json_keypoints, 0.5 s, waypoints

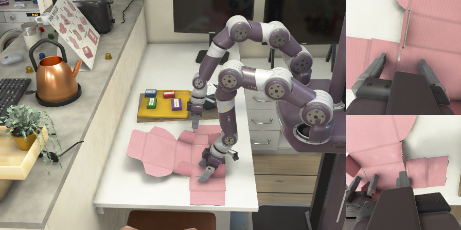R 487 -82 114, 11 12 -99, 2 -99 -12, 0. L 451 123 20, 49 0 -87, 0 -100 0, 92. Base. Camera 410 1379 1164, 10 -82 -56, -100 -8 -5
{"right": {"points": [473.6, -96.3, 232.4, 487.2, -71.9, 115.3, 487.5, -91.7, 112.9]}, "left": {"points": [392.3, 123.6, 124.4, 451.1, 67.3, 20.0, 451.4, 179.3, 19.8]}, "base": [0.0, 0.0, 0.000]}

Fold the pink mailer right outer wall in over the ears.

{"right": {"points": [546.9, -99.4, 230.1, 577.0, -73.0, 116.5, 577.7, -92.8, 113.8]}, "left": {"points": [394.3, 124.0, 116.1, 453.0, 67.5, 11.7, 453.3, 179.5, 11.3]}, "base": [0.1, 0.0, 0.000]}
